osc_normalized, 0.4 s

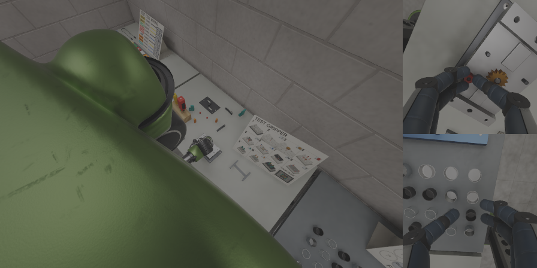R 250 -690 183, 0 0 -100, -99 -17 0, 30, tips 0 -24 146, 12 23 146, -12 23 146. L 287 250 57, -6 0 -100, 87 50 -5, 3, tips 0 12 145, 12 -8 147, -12 -8 146. Base. Camera 72 44 930, 29 33 -90, 75 -66 0

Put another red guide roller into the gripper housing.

[0.000, 0.000, 0.000, 0.000, 0.000, 0.000, 0.52, 0.000, 0.000, 0.000, 0.000, 0.000, 0.000, 0.000, 0.000, 0.000, 0.000, 0.000, 0.000, 0.000, 0.000, 0.000, 0.86, 0.000, 0.046, 0.009, 0.000, -0.043, 0.009, 0.000, -0.040, 0.007, 0.000, 0.000, 0.000]
